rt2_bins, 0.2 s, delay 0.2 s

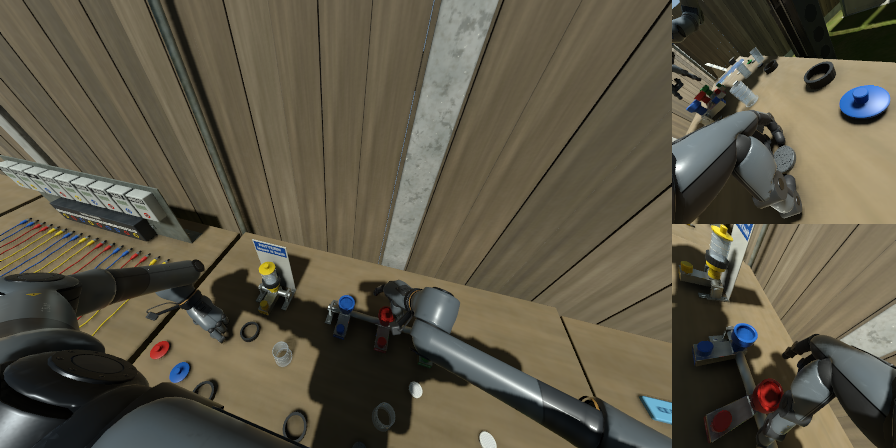R 473 -35 144, 0 1 -100, 81 59 1, 71, tips 17 -13 122, 29 105 123, 6 44 75, -13 40 67. L 302 492 0, -1 -1 -100, 18 98 -2, 30, tips 18 -14 108, 27 -78 109, 6 -44 75, -13 -40 67. Base. Camera 130 24 776, 70 21 -68, 29 -96 0

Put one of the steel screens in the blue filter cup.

0 110 116 125 128 127 154 111 128 134 129 127 118 127 128 128 128 128 128 128 127 128 129 128 128 130 195 128 126 128 128 130 128 128 128 128 128 128 128 128 128 128
